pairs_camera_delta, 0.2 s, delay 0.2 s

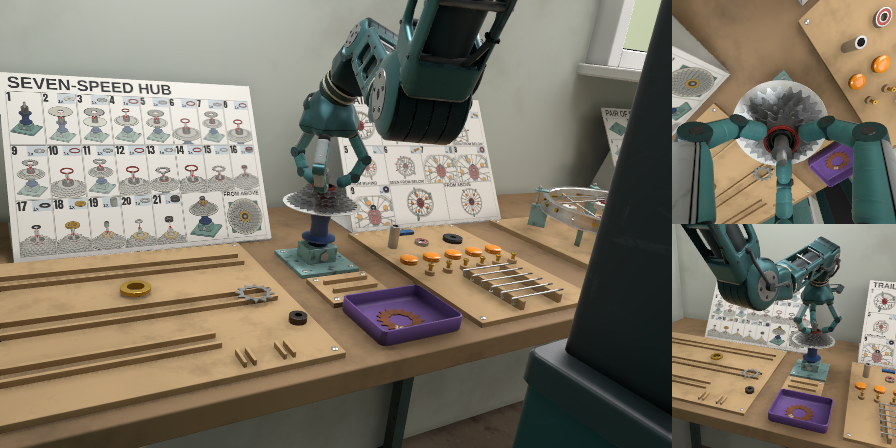R -17 -60 933, -7 93 35, 76 28 -58, 42, tips 0 -30 137, 23 13 137, -27 15 136. Base. Camera 367, 11 -94 -32

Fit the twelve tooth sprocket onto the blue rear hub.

position x=+4 y=-37 z=-13 grip=+1 thumb thumb_x=+0 thumb_y=+1 thumb_z=+0 index index_x=+2 index_y=+1 index_z=+0 middle middle_x=+0 middle_y=+0 middle_z=+1 | base forward=+0 left=+0 turn_left=+0.0
